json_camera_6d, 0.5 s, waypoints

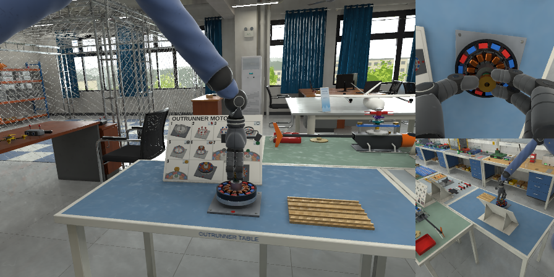R 100 133 965, 3 97 23, -18 23 -96, 19, tips 0 -21 158, 15 19 159, -15 22 160. Base. Camera 441, -4 -97 -23
{"arm": {"position": [0.100, 0.133, 0.965], "rotation": [0.982, 0.009, -0.187, -0.184, 0.231, -0.955], "gripper": 0.019, "thumb": [0.000, -0.021, 0.158], "index": [0.015, 0.019, 0.159], "middle": [-0.015, 0.022, 0.160]}, "base": [0.000, 0.000, 0.000]}

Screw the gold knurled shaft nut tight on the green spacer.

{"arm": {"position": [0.101, 0.133, 0.965], "rotation": [0.282, 0.207, -0.937, -0.959, 0.100, -0.266], "gripper": 0.003, "thumb": [0.000, -0.019, 0.157], "index": [0.015, 0.016, 0.159], "middle": [-0.015, 0.018, 0.158]}, "base": [0.000, 0.000, 0.000]}
